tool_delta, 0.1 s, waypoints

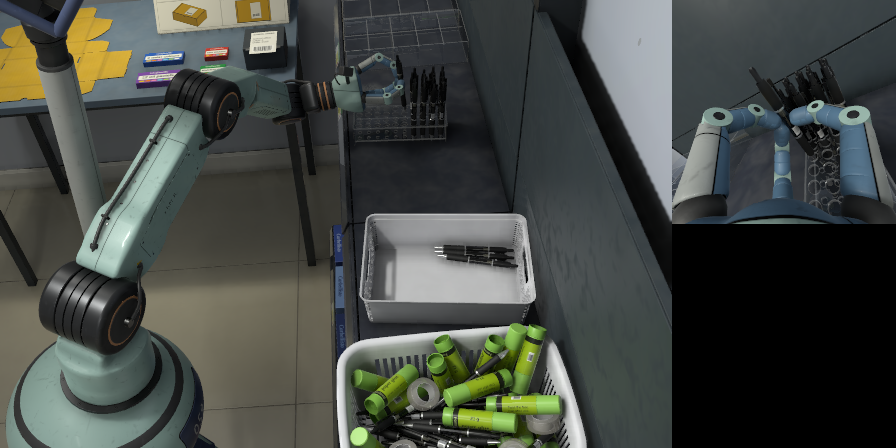R 67 899 1349, 99 -10 10, 14 86 -49, 7, tips 0 -12 130, 15 7 131, -6 1 131. Base. Camera 1012, -6 69 72, 100 8 0

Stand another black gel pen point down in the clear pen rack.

R493512501498500500493t500501499i492497495m508498495 B500500500
